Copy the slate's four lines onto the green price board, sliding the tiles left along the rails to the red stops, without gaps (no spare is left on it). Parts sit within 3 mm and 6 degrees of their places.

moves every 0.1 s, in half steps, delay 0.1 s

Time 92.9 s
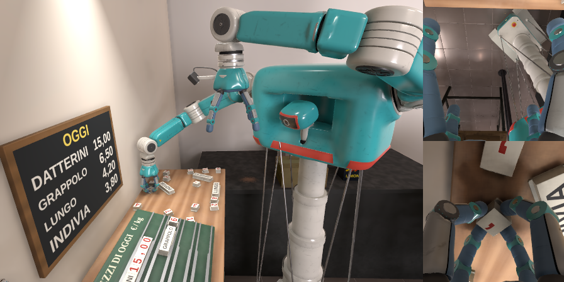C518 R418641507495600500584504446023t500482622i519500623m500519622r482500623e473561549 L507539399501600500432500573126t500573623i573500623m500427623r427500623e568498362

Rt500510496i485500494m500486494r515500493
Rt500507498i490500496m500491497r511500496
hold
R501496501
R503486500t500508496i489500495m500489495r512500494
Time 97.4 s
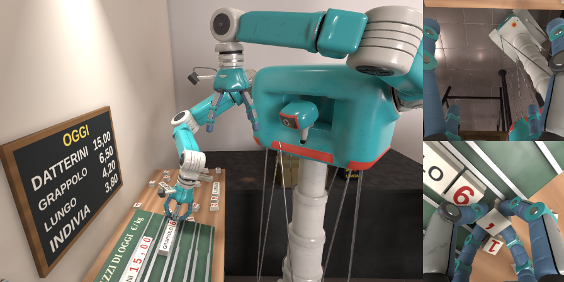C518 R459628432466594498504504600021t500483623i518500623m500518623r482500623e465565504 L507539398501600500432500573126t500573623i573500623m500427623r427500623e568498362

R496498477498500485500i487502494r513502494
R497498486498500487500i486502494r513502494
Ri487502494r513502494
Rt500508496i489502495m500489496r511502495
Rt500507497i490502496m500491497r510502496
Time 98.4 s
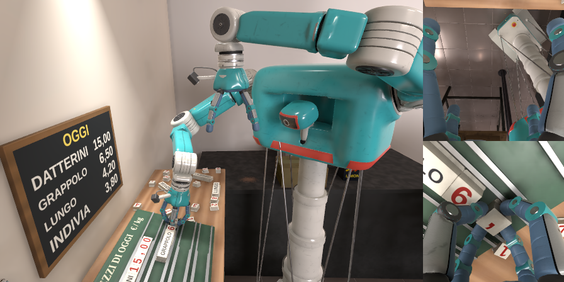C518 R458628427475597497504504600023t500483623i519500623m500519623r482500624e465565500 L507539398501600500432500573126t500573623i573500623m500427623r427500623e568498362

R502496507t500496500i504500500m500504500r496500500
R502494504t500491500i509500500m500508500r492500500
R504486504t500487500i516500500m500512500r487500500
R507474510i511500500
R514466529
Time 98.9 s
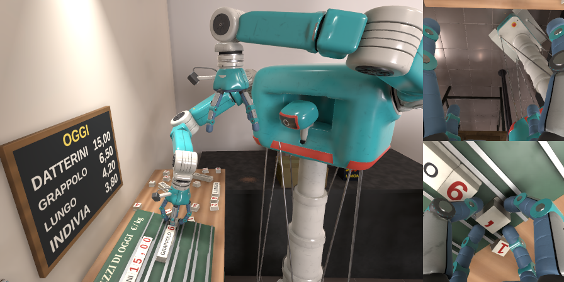C518 R459627429475597497504504600039t500474624i526500623m500526623r474500624e465565502 L507539398501600500432500573126t500573623i573500623m500427623r427500623e568498362

R520460557501498499500
R523462584501496496500
R522472600503496494500
R522482608503494494500
R521488610503494494500
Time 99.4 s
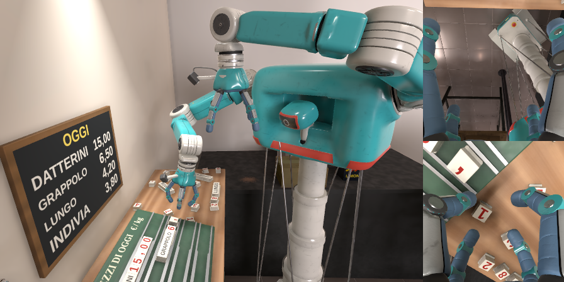C518 R464619446478597498502503600052t500467623i533500623m500533623r467500624e462559518 L507539398501600500432500573126t500573623i573500623m500427623r427500623e568498362

R520494611501494493500
R520498611501492493500
R518500610503492494500
R518502610504494493500
R518504610503494491500
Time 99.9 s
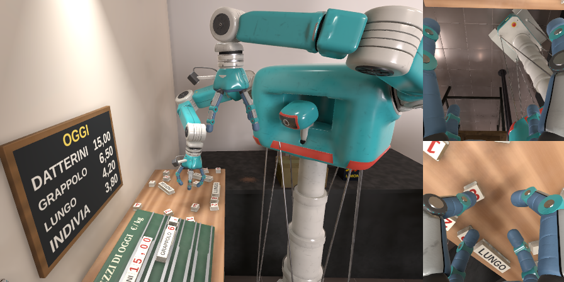C518 R469618476483599498495501600052t500467623i533500623m500533623r467500624e466546546 L507539399501600500432500573126t500573623i573500623m500427623r427500623e568498362

R517506608501494493500
R515508610503494494500
R515510610503492494500
R515512610501492493500
R514512608501494493500
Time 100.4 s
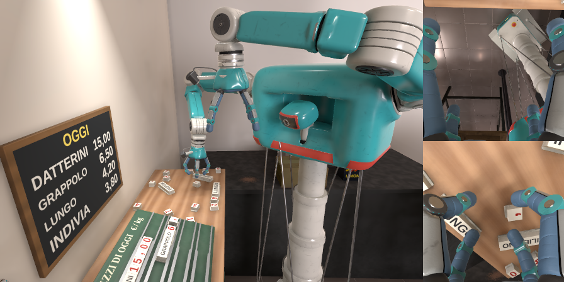C518 R474621506490599499489500599052t500467623i533500623m500533623r467500624e475524564 L507539399501600500432500573126t500573623i573500623m500427623r427500623e568498362

R515514607500494494500
R515518610500494494500
R515520607501494493500
R514524606501494493500
R512528599501494496500
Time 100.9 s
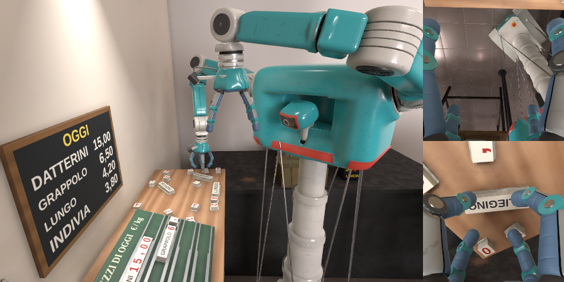C518 R478626536496600499483500599052t500467623i533500623m500533623r467500624e482507566 L507539399501600500432500573126t500573623i573500623m500427623r427500623e568498362

R510530586501494496500
R511528562501496496500
R507524534
R503516514
hold
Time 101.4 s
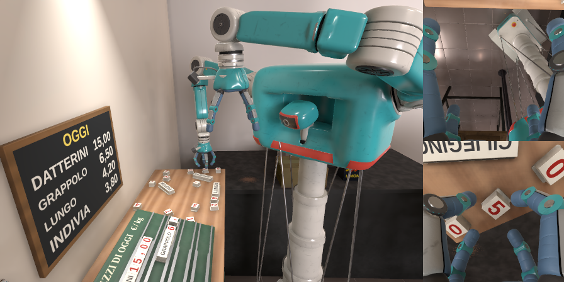C518 R480634555500600500479500598052t500467623i533500623m500533623r467500624e483509568 L507539399501600500432500573126t500573623i573500623m500427623r427500623e568498362

R501498501500500500500
hold
hold
R499512501t500509500i491500500m500491500r510500500
R499526501t500513500i488500500m500488500r513500500
R499530501t500513500i487500500m500487500r513500500
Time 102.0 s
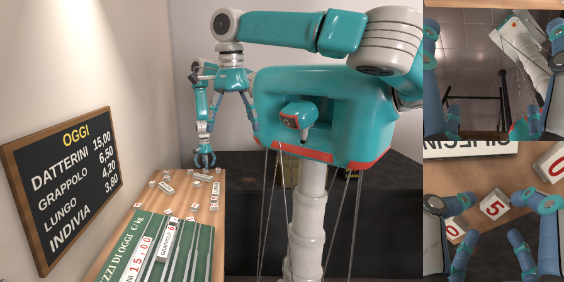C518 R480636556500600500479500598050t500469623i532500623m500532623r468500624e483511569 L507539398501600500432500573126t500573623i573500623m500427623r427500623e568498362

R499526501t500513499i487500499m500487499r514500499
R500514500t500506499i494500499m500494499r507500499
Rt500505500i494500500m500494500r507500500
R500500500t500502499i496500498m500496498r505500498
Rt500506497i491500496m500490496r510500495
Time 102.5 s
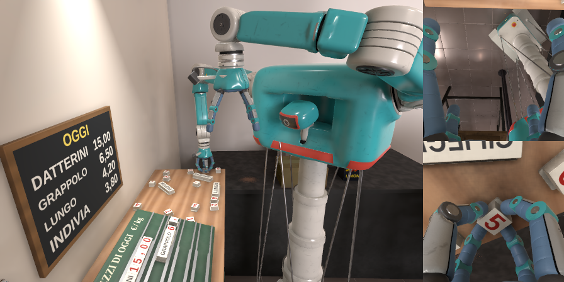C518 R480642556500600500479500598023t500483624i519500624m500519624r482500624e483517570 L507539398501600500432500573126t500573623i573500623m500427623r427500623e568498362

Rt500509495i486500493m500486493r514500492
Rm500486493
hold
hold
R500484497
R500468492
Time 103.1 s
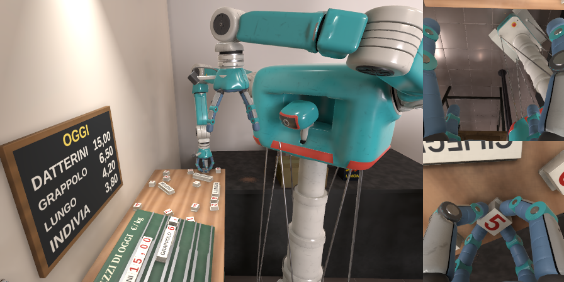C518 R480642556500600500479500598021t500484623i518500623m500518623r483500623e483517570 L507539399501600500432500573126t500573623i573500623m500427623r427500623e568498362

R495450470
R489440444500502503500
R484444420500504506500
R481458406499506507500
R481468397500508508500
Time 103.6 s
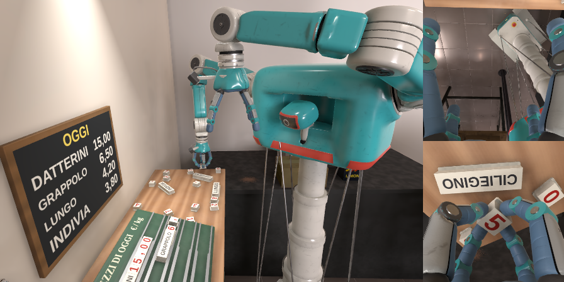C518 R477629542497600500481499598021t500484623i518500623m500518623r483500623e482507567 L507539398501600500432500573126t500573623i573500623m500427623r427500623e568498362

R481476395500508511500
R482484393500508511500
R481488395499508510500e473570485
R479490393498508511500
R482494393499508513500
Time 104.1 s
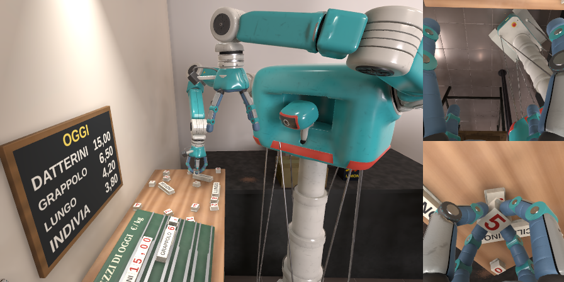C518 R471624512487599501489498599021t500484623i518500623m500518623r483500623e477519565 L507539399501600500432500573126t500573623i573500623m500427623r427500623e568499362

R483496392499508513500
R482498393499508513500
R482500393499508513500
R482502393499508513500
R482502393498506511500
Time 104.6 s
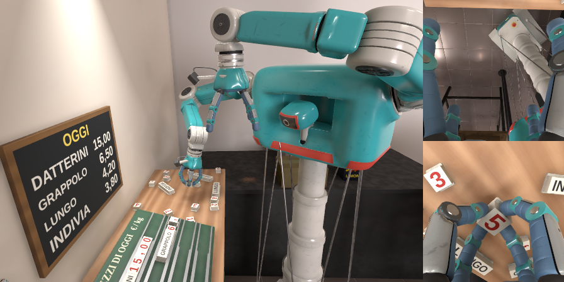C518 R466623483476597501496498600021t500484623i518500623m500518623r483500623e469544552 L507539399501600500432500573126t500573623i573500623m500427623r427500623e568499362

R485504393498506511500
R485506393498508511500
R486506394498508511500
R489504406499506510500
R491504421499504507500
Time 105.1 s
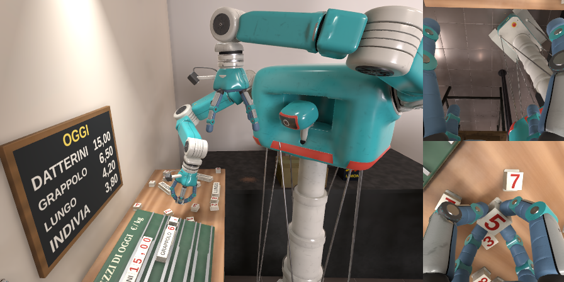C518 R461625453466594501503500600021t500484623i518500623m500518623r483500623e465562526 L507539398501600500432500573126t500573623i573500623m500427623r427500623e568499362

R494502445499502504500
R497500468
R501500487499500501500
hold
hold
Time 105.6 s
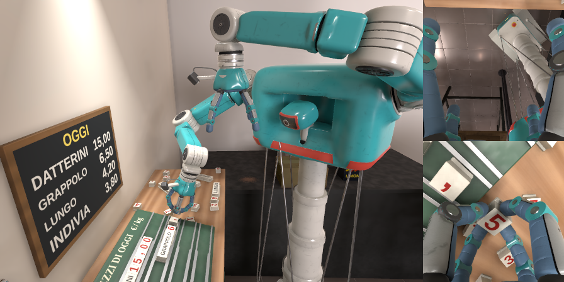C518 R460626442464593502505500600021t500484623i518500623m500518623r483500623e465566512 L507539398501600500432500573126t500573623i573500623m500427623r427500623e568499362

hold
R500500492
R499504480
R499506475
R497504470
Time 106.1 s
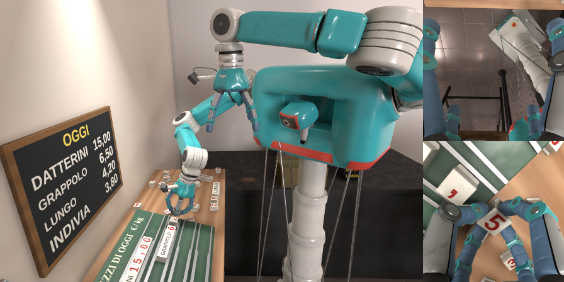C518 R460627439464593502505500600021t500484623i518500623m500518623r483500623e466567510 L507539398501600500432500573126t500573623i573500623m500427623r427500623e568499362

R500502467
R502500466
R502500466500500494500
R499500469500500492500
R498498473498500487500
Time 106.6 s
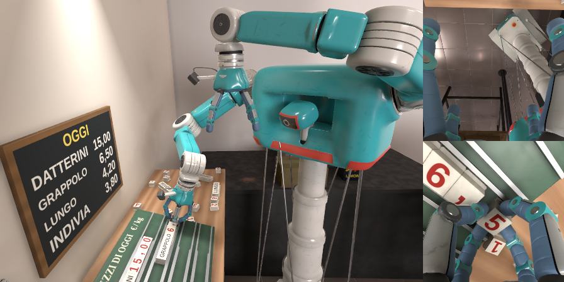C518 R459628430466594502505500600021t500484623i518500623m500518623r483500623e467568502 L507539398501600500432500573126t500573623i573500623m500427623r427500623e568499362

R497498483499500486500
R497498492
R500498497500500497500
hold
hold
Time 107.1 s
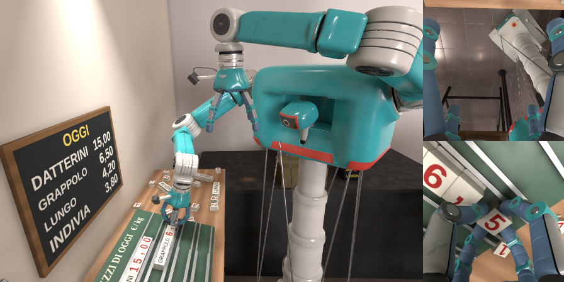C518 R459628427474596502505500600021t500484623i518500623m500518623r483500623e467568498 L507539398501600500432500573126t500573623i573500623m500427623r427500623e568499362

hold
Re510516504
Re523534505
R501498501e531544505
Re534546502
Rt500509496m501487494e535544500
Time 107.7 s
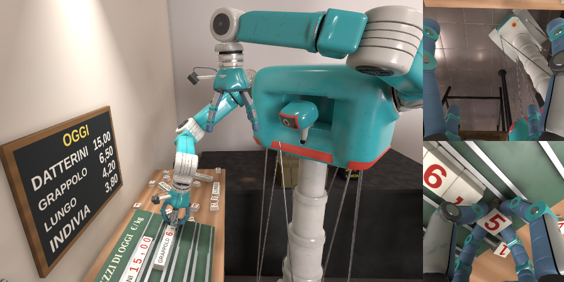C518 R459628427474596501505500600021t500484623i518500623m500518623r483500623e471574499 L507539398501600500432500573126t500573623i573500623m500427623r427500623e568498362

Rt500506497i491500496m501491496r508500496e534538499
R502498504t500501499i498500499m500498499r502500499e526526502
R502498507t500499500i501500500m500501500r499500500e514514505
R502496507t500498500i502500500m500502500r498500500
R502496507t500497500i503500500m500503500r497500500
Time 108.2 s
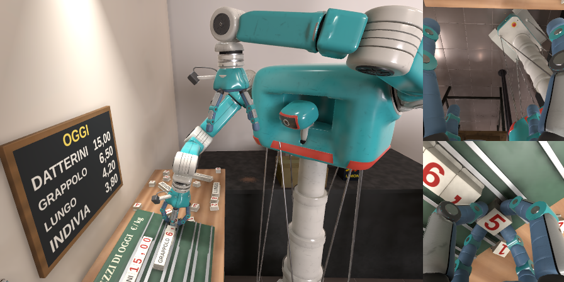C518 R459628428474596502505500600024t500482623i519500623m500520623r481500623e479582499 L507539398501600500432500573126t500573623i573500623m500427623r427500623e568498362

R502494504t500494500i505500500m500505500r495500500
R502488504t500486500i513500500m500513500r487500500
R500478508i511500500m500511500
R499470521
R497462547
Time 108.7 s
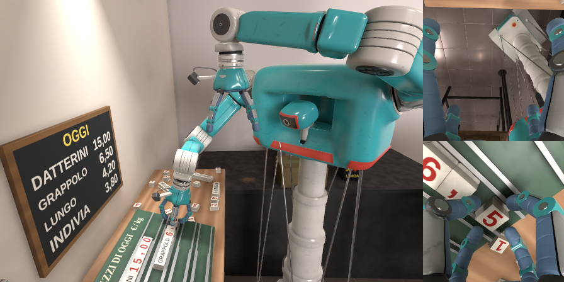C518 R459626429474596502505500600045t500471623i529500623m500529623r471500623e478581501 L507539398501600500432500573126t500573623i573500623m500427623r427500623e568498362

R499460575500500497500
R502468595500500494500
R505478603500498494500e504496599
R508486606500498494500
R512492607501498493500
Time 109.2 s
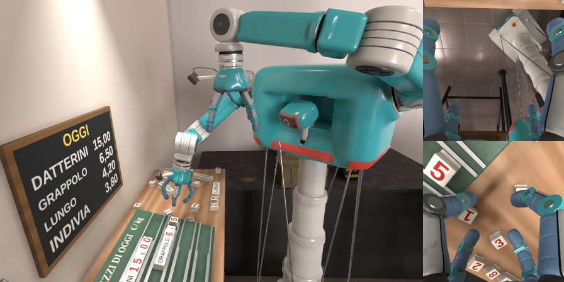C518 R459618449476597501504500600052t500467623i533500623m500533623r467500623e476580520 L507539399501600500432500573126t500573623i573500623m500427623r427500623e568498362

R514496606501498493500
R518498607501498493500
R521500607501498493500e534468605
R524502604500498494500e542462602
R526506604500498494500e548452602
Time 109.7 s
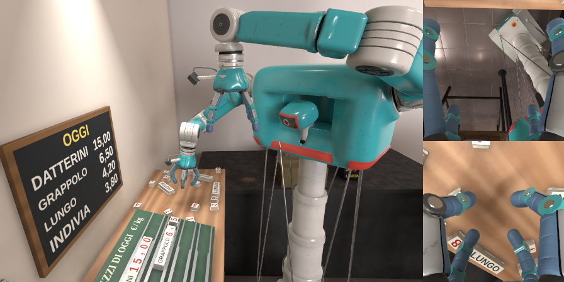C518 R463618479483598501502500600052t500467623i533500623m500533623r467500623e482573550 L507539398501600500432500573126t500573623i573500623m500427623r427500623e568499362

R526506604501498493500e550442596
R529508604501498493500e556436590
R533510602500498494500e562430583
R536512602500498494500e568430574
R539512602501498493500e572434564
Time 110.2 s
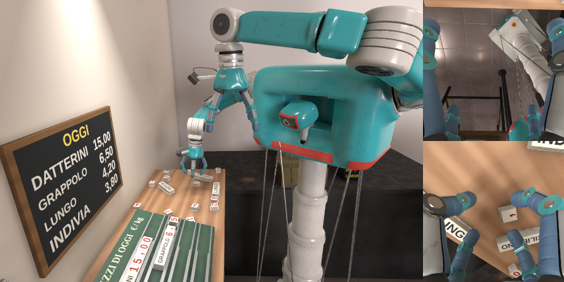C518 R471620506488599500500500600052t500467623i533500623m500533623r467500623e497556576 L507539399501600500432500573126t500573623i573500623m500427623r427500623e568498362

R542514602501498493500e573434554
R545516599500498494500e578440545
R547520596500498494500
R550522596501498493500
R553522593503498494500e587476521
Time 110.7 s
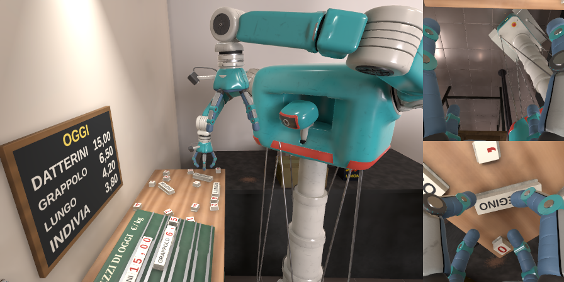C518 R482625533494600499498500600052t500467623i533500623m500533623r467500623e518539590 L507539399501600500432500573126t500573623i573500623m500427623r427500623e568498362

R551524586501498496500e611510513
R549528570501500496500e625542501
R544526552501500496500e610554487
R531522529e570540486
R517516514e531516493
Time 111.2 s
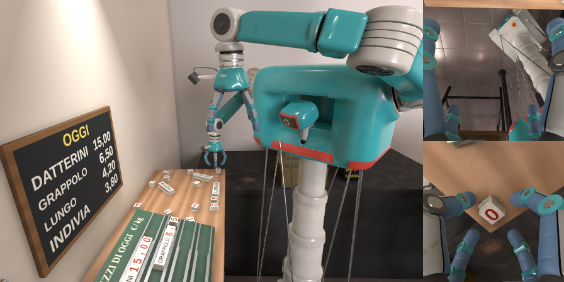C518 R496633554499600500497500600052t500467623i533500623m500533623r467500623e546543592 L507539399501600500432500573126t500573623i573500623m500427623r427500623e568498362

R507508504e508506497
Re501504499
hold
hold
hold
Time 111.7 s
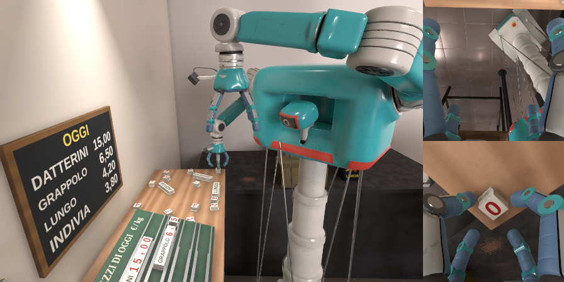C518 R498635555500600500496500600052t500467623i533500623m500533623r467500623e551545591 L507539399501600500432500573126t500573623i573500623m500427623r427500623e568499362

hold
R500498500
hold
R499498499
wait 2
R501512501t500501500i498500500m500498500r502500500
R501526501500502500500t500510500i490500500m500490500r511500500
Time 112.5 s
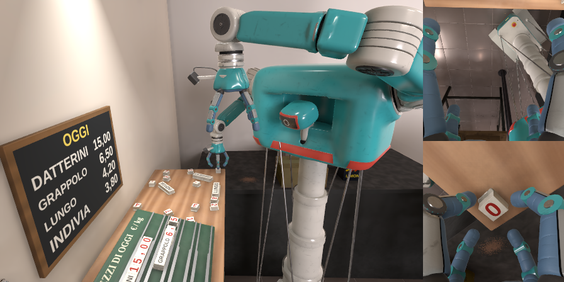C518 R498635555500600500496500600052t500467623i533500623m500533623r467500623e550545591 L507539399501600500432500573126t500573623i573500623m500427623r427500623e568499362

R500530500499504499500t500512500i488500500m500488500r513500500
R501526499t500512500i488500500m500488500r513500500
R501514499t500512500i487500500m500487500r512500500
Rt500503499i495500498m500495498r505500498
Rt500506498i490500496m500490496r510500496
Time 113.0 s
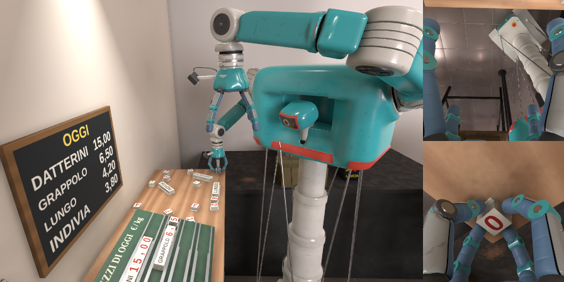C518 R498642555501600500498500600026t500481623i520500624m500520624r480500624e550550589 L507539399501600500432500573126t500573623i573500623m500427623r427500623e568499362

Rt500509495i487500493m500486492r514500492
Rm500487494r513500494
hold
Rt500508496
hold
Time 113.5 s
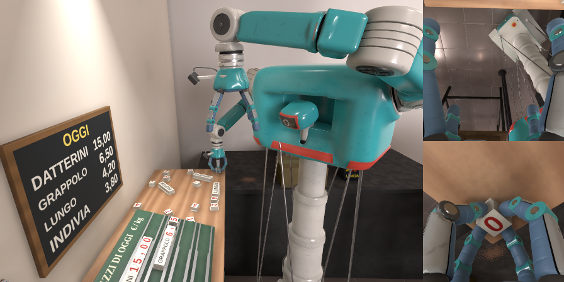C518 R498642555500600500498500600022t500483623i518500623m500518623r483500623e550550589 L507539399501600500432500573126t500573623i573500623m500427623r427500623e568499362

R500496500
R497486500
R491472495501502501500
R479456478501504501500
R466444457499508501500
R455448437499518504500
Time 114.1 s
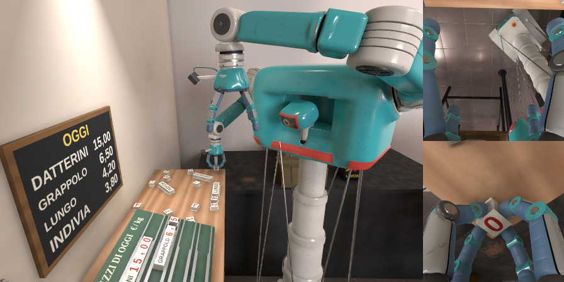C518 R495635552500600500500500600022t500483622i518500623m500518622r483500623e548548590 L507539399501600500432500573126t500573623i573500623m500427623r427500623e568499362

R452456423500528506500
R452466414499538507500
R453474410497544509500
R456480407498544511500e444588451
R457486405496544510500e443590438
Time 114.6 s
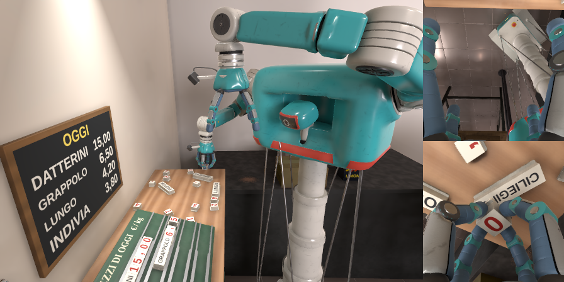C518 R481625530493600500532502595022t500483622i518500623m500518622r483500623e535562585 L507539399501600500432500573126t500573623i573500623m500427623r427500623e568499362

R460490402495546512500e438582432
R462492402495546512500e423558436
R467492401493544510500e407534441
R468494402492544509500e404520438
R469498398490546510500e408516431
